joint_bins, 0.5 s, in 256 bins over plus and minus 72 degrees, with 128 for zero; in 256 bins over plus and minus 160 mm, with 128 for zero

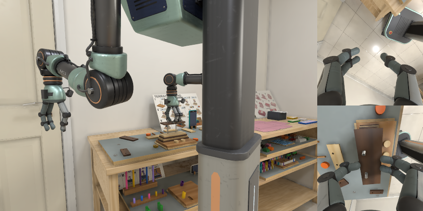R joints -20 35 116 34 -93 -142, 309 -354 129, -4 2 -100, -91 40 5, 41, tips 0 -29 130, 12 29 131, -12 29 131. L joints 6 -9 107 -10 -114 13, 436 198 191, 0 0 -100, -96 -27 0, 48, tips 0 33 146, 12 -32 146, -12 -32 146. Torso joints 870. Base. Camera -258 481 326, 62 -78 -10, -78 -62 -2

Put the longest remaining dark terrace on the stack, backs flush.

130 117 114 118 136 118 53 128 127 129 128 127 127 128 127 127 128 128 128 128 128 128 99 128 128 128 128 128 128 128 128 128 128 128 128 128
